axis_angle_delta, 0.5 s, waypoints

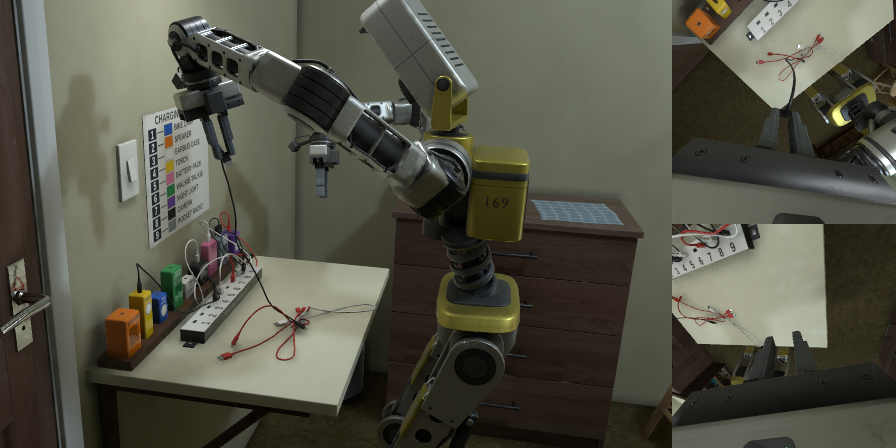R 377 -313 212, -10 34 -93, 0 -94 -35, 25. L 436 249 425, -22 -13 -97, -74 -62 25, 15. Base. Camera -22 1434 672, 19 -94 -29, -98 -21 3

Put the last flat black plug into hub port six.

right position: 0.0 0.0 0.0; rotation: 0.37 -0.86 -0.35 0.1
left position: -6.9 -17.0 4.7; rotation: -0.37 -0.54 -0.76 26.3; gripper: 0.0
base: 0.0 0.0 0.0
